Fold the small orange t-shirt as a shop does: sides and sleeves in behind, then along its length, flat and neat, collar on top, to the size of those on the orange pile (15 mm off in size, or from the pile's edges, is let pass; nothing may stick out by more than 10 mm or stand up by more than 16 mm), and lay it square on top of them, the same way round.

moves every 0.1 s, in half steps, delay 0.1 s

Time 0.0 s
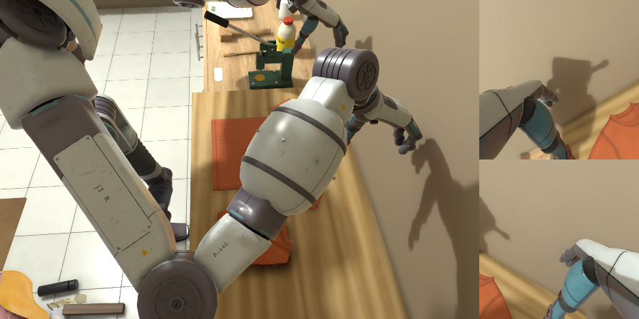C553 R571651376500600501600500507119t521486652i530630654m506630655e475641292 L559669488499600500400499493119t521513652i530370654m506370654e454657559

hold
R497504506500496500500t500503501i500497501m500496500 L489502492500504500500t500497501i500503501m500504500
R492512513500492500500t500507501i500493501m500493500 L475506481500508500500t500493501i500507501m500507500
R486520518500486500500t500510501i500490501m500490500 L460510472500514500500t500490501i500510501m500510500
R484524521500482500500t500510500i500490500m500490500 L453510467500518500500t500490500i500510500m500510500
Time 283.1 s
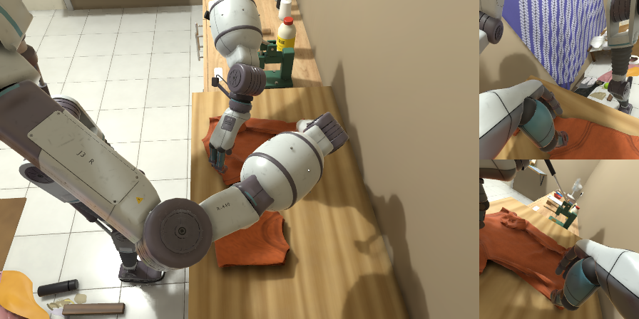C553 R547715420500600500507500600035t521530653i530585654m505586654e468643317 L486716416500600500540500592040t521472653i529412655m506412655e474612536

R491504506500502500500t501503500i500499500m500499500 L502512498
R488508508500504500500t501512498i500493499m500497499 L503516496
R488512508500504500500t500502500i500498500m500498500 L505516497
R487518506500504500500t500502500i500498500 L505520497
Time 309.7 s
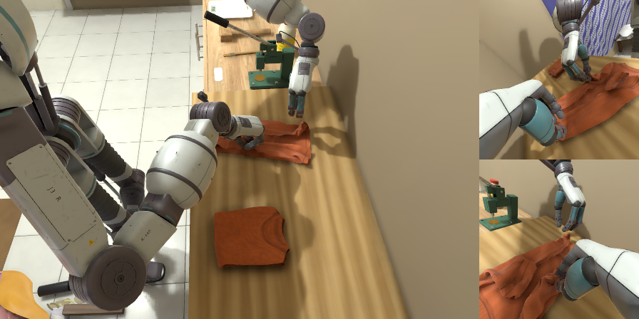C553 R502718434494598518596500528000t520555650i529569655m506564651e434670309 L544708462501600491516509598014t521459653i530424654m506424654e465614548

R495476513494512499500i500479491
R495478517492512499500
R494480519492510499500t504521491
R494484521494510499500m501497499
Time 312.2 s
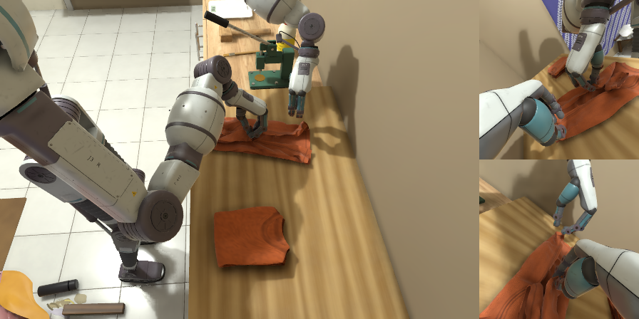C553 R507718447498599485600501490000t520556650i532569655m506563651e447680347 L544709462501600491516509598014t521459653i530424654m506424654e465614548

R504508511492508499500e511500530
Re503500515
R500500502498500500500
hold
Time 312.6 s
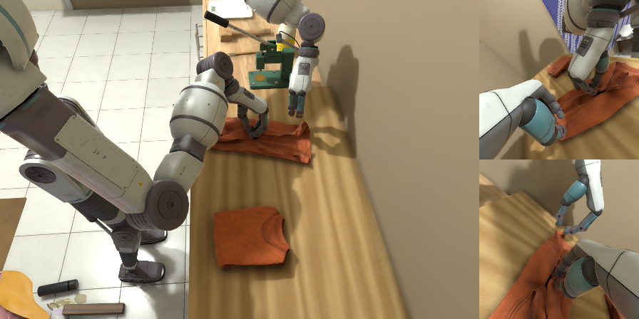C553 R508720449497598480599500486000t520556650i532569655m506563651e449680353 L544709462501600491516509598014t521459653i530424654m506424654e465614549

hold
hold
hold
hold
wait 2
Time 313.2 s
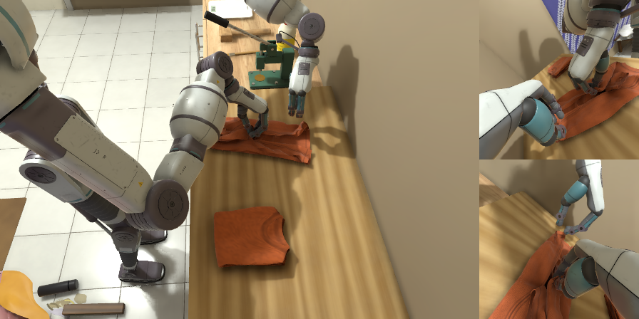C553 R508720449497598479599500486000t520556650i532569655m506563651e449680353 L544708462501600491516509598014t521459653i530424654m506424654e465614549

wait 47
R498502498506494501500
R497502493512486500500
R496504489516480501500
R496504487520478500500
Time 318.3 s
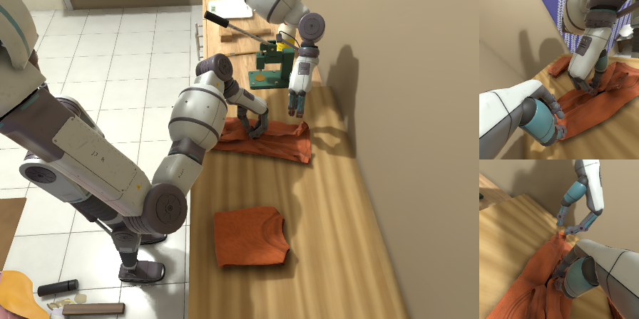C553 R508720449498599483600500491000t520556650i532569655m506563651e448680349 L544709463501600491516509598014t521459653i530424654m506424654e465614549

R496504487522478500500
R496504487522476500500
R498502489520478502500
R498504491516484501500m500497499
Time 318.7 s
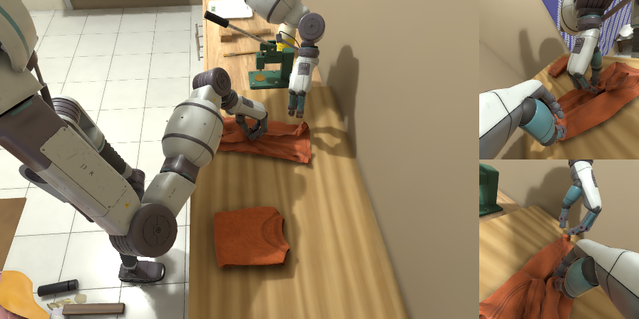C553 R507721447500600497600500508000t520556650i532569655m506563651e444678335 L544708462501600491516509598014t521459653i530424654m506424654e465614549

R503502496510492500500t504514494i497484493m500499500
R508502500t502501500i498493497m500503502
R510498502502500500500t502488503i499503500m500509503
R510498502t502490503i499500499m500505502
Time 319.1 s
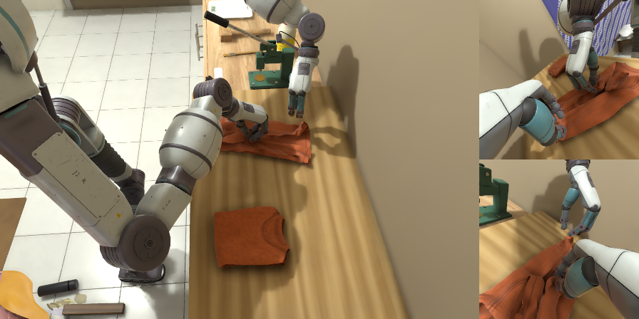C553 R507721446500600504599500516000t520556650i531569655m506564652e442677329 L544709462501600491516509598014t521459653i530424654m506424654e465614549

R510496502t502487502i499504499m500506501
R508496501t501495501i500502500m500502500
R508494501t500495500i500504500m500504500
R506490501t500499500
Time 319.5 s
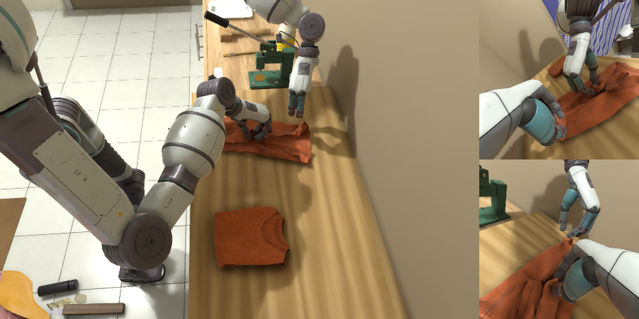C553 R510721446499600505599500516008t522543653i530572654m506572654e443676330 L544709462501600491516509598014t521459653i530424654m506424654e465614549

R502482500504500501500t500496499i500505500m500505500e507490493
R498474498508500501500t500499500i500502501m500502501
R495466493510500502500t500496500i500504500m500504500
R490464490512500502500t500498500i500502500m500502500
